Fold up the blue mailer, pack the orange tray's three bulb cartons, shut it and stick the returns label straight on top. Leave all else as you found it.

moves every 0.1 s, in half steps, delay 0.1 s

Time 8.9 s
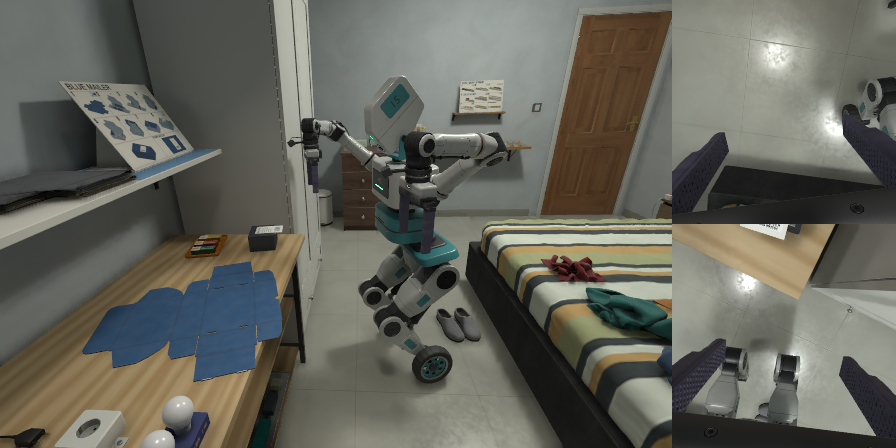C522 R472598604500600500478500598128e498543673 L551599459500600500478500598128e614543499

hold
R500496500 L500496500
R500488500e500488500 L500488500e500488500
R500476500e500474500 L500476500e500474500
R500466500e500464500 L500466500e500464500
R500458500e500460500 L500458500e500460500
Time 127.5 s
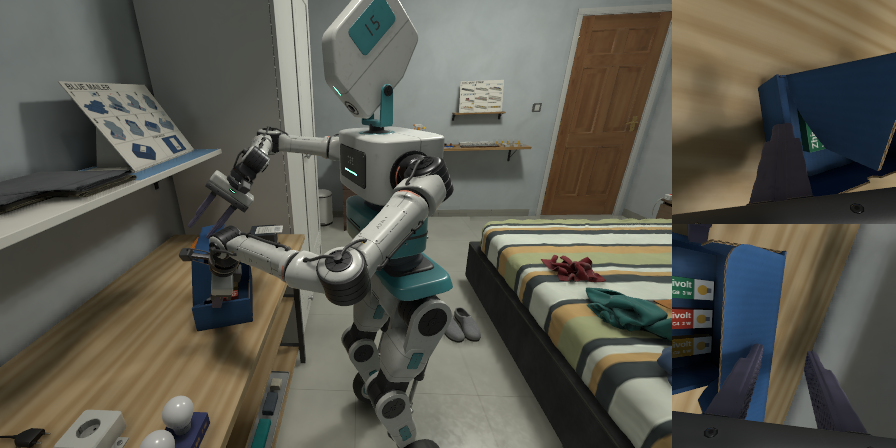C522 R399591471433573485429432483047e437538556 L412634442465587535480456588000e500577379

R563552516506500479500
R558558514506500477500
R548562511507500474500
R534560508506500472500
R525562505505500475500
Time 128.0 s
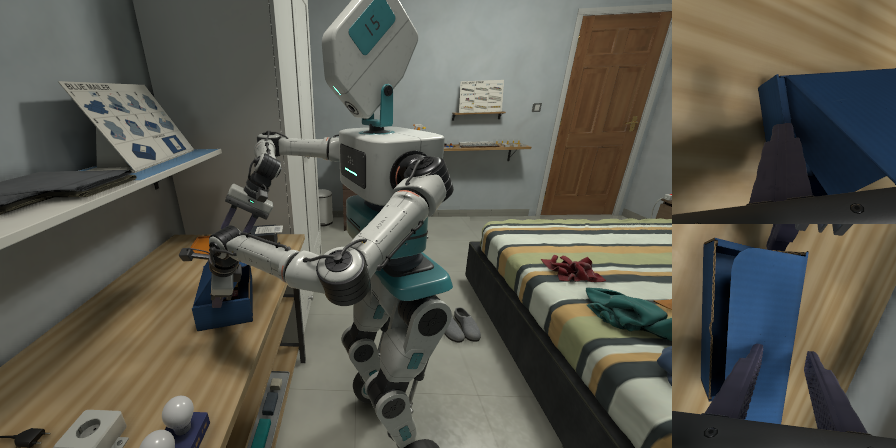C522 R415605475449585489417448481047e437542557 L412634442464587535480456588000e500576379

R517560503506500479500
R508538502504500488500
R500514500
hold
hold
R492512498
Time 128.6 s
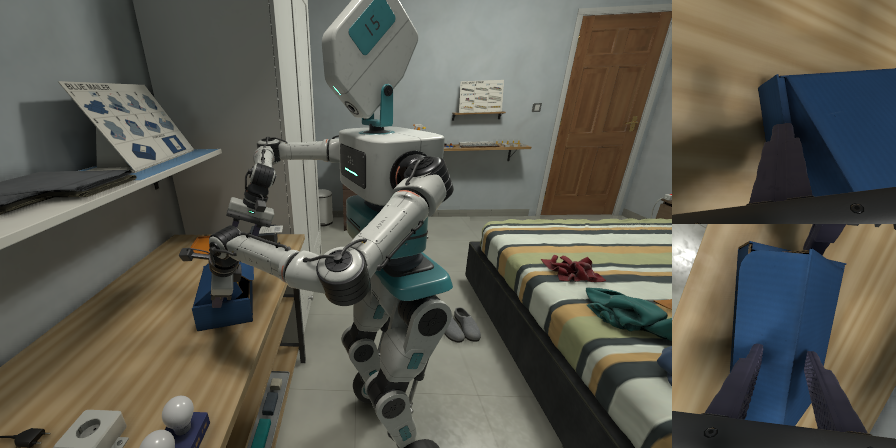C522 R419615476460591491411459479048e437548556 L412634442464587535480456588000e500576379

R486522497499500503500
R482526495499500506500
R482526495499500506500
R483528497498500508500
R489530498497500509503
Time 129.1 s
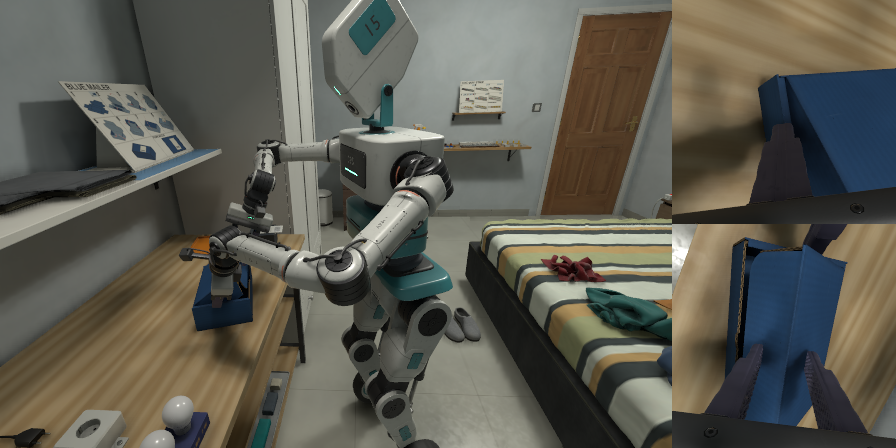C522 R417619475458590491412457480048e437550556 L412634442464587535480456588000e500577379

R497530499497500509500e501510497
R506530501498500508507
R515526504500500500500
R529522507503500491500
R540518509503500486500
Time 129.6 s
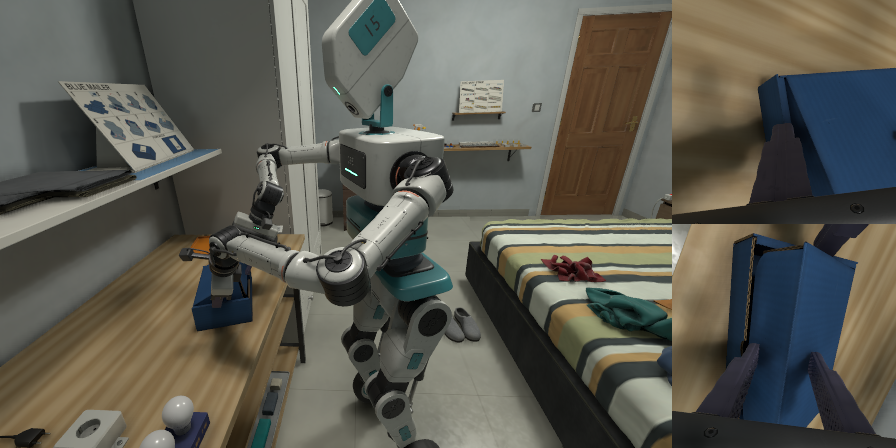C522 R418626475453587489415452480056e437553556 L412634442464587535480456588000e500577379

R545518511503500486500
R533528509
R518542505
R507548500501500497500
R500542500
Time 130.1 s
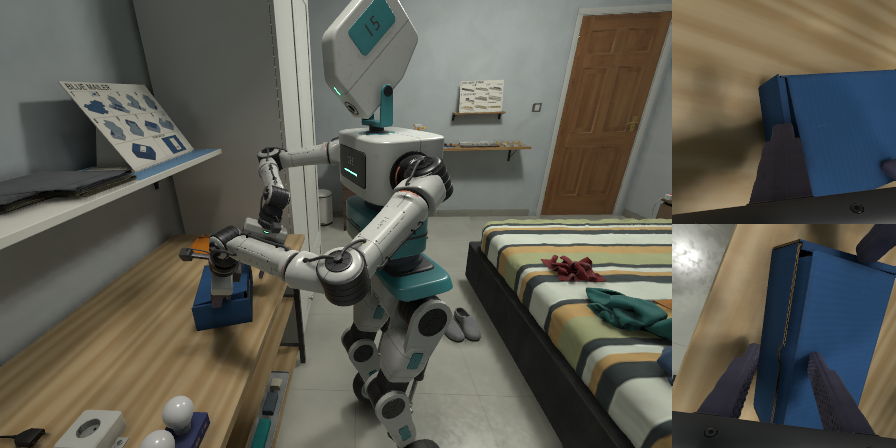C522 R427633478460591491411459479055e437557556 L412634442464586535480456588000e500577379

R497526499
hold
hold
R498464501501500497478 L504482492e497480492
R494422502500500500469 L507446481494504499500
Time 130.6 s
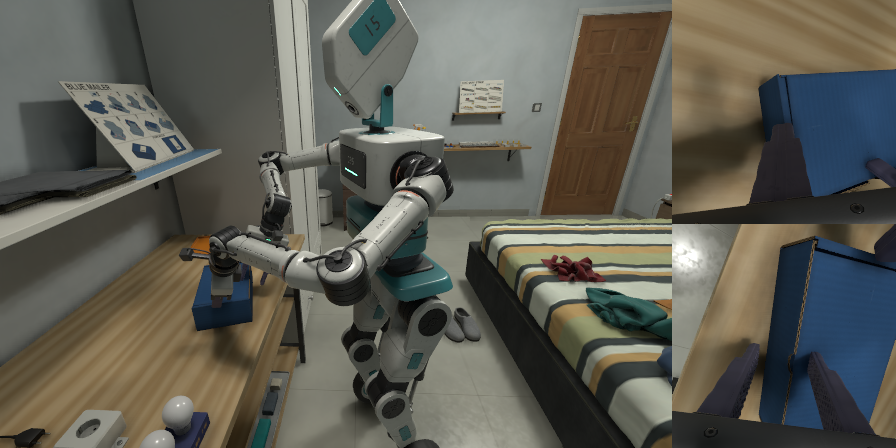C522 R427638478460591491411458479055e438560555 L412634442464586535480456588000e500577379

R478410510496498508500e499444527 L508438461490514507500
R462426523494494516500e505456547 L515464440485526510500
R444448535491490523500 L514482428483530511500
R433462540488488529500 L514488423486530512500
R432468545488488532500 L516488422484530513500
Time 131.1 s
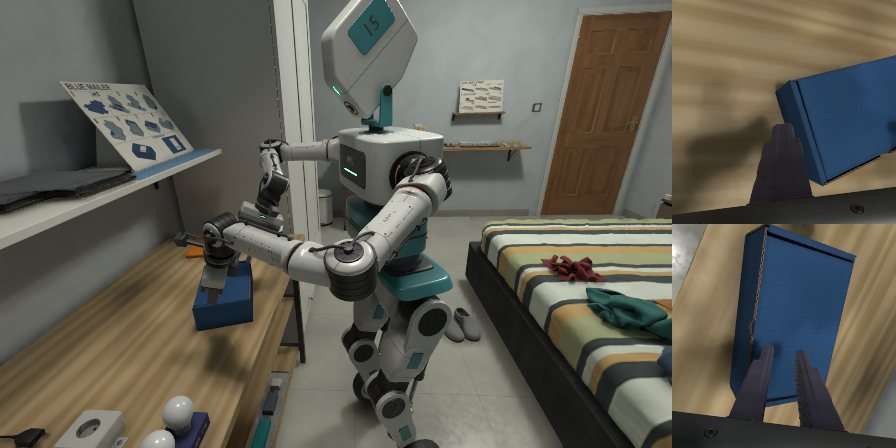C522 R419619482451586484417449478024e439550566 L415623429465588532497465594000e505569372

R437472547486490533500 L517490421483530511500
R448484549485490532500 L517490421483532511500
R458494552487488531500 L514490421484532513500
R472502555488488532500 L514490421484530513500
R482510555486488533500 L514490421483530511500
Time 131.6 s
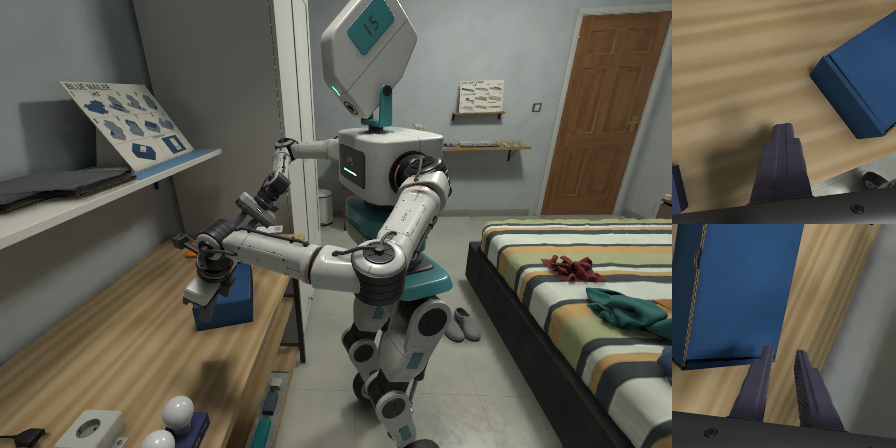C522 R404613496431565468439424478024e450552591 L419620407463588530529480594000e515566364

R492518556486488533500 L516490422482530512500e533480481
R498524559486490533500 L516488422483530514500e535482481
R501524559488490532500 L516488422484530513500
R503522555488488529500 L517492424485530510500
R503514534492492520500 L515490425483530511500
